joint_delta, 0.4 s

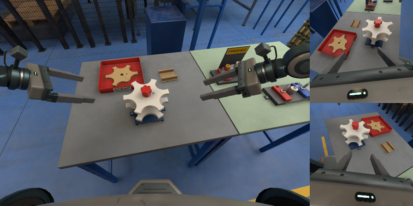R joints 73 75 -70 134 -81 49 -14, 480 -198 1058, 25 68 -68, 94 -35 0, 74. L joints 63 86 -62 136 -85 45 -8, 485 274 1058, 42 -60 -68, -82 -57 0, 128. Torso joints 722. Base. Head 0 53. Camera 128 0 1439, 60 0 -80, 0 -100 0

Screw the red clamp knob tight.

done
